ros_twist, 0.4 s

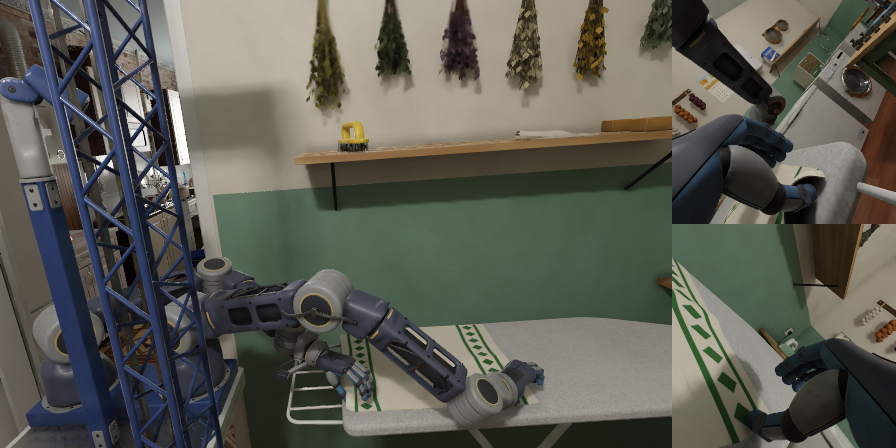R 117 -882 909, 35 -51 -79, 45 -65 62, 44, tips 16 10 103, 17 66 105, 4 66 105, -10 66 102. L 126 -518 906, -33 -48 -82, 47 67 -58, 39, tips 13 -14 105, 18 -66 105, 3 -66 106, -10 -66 102. Camera -562 -507 1470, 97 1 -24, -1 -100 -7

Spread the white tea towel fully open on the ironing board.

right_twist: {linear: {x: 0.000, y: 0.000, z: 0.008}, angular: {x: 0.00, y: 0.00, z: 0.00}}
right_gripper: {position: 0.042}
right_thumb: {thumb_x: -0.009, thumb_y: 0.016, thumb_z: 0.000}
right_index: {index_x: 0.000, index_y: 0.000, index_z: 0.000}
right_middle: {middle_x: 0.000, middle_y: 0.000, middle_z: 0.000}
right_ring: {ring_x: 0.000, ring_y: 0.000, ring_z: 0.000}
left_twist: {linear: {x: 0.001, y: -0.002, z: 0.006}, angular: {x: 0.00, y: 0.00, z: 0.00}}
left_gripper: {position: 0.043}
left_thumb: {thumb_x: -0.003, thumb_y: 0.005, thumb_z: 0.000}
left_index: {index_x: 0.000, index_y: 0.000, index_z: 0.000}
left_middle: {middle_x: 0.000, middle_y: 0.000, middle_z: 0.000}
left_ring: {ring_x: 0.000, ring_y: 0.000, ring_z: 0.000}
